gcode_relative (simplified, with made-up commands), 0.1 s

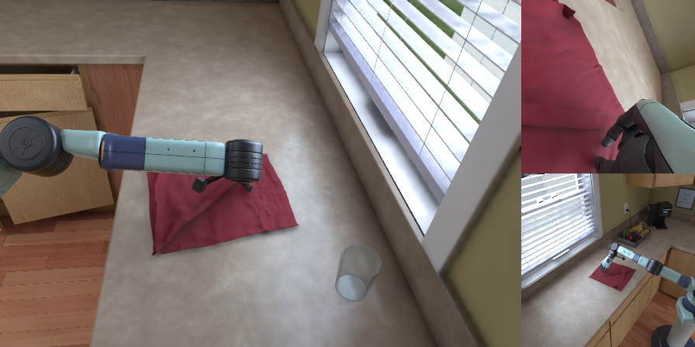R 271 723 932, 7 38 -92, -92 38 9, 5, tips 15 32 125, 16 61 125, 6 43 74, -10 41 66, -22 40 59. Camera 807 187 1614, -51 56 -65, 70 72 7

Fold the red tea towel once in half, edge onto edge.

G91 G1 X0.0 Y0.0 Z-0.4 A0.0 B0.0 C0.0 S5.0
M100 (thumb) -0.2 -1.4 0.0
M100 (index) -0.4 1.3 0.5
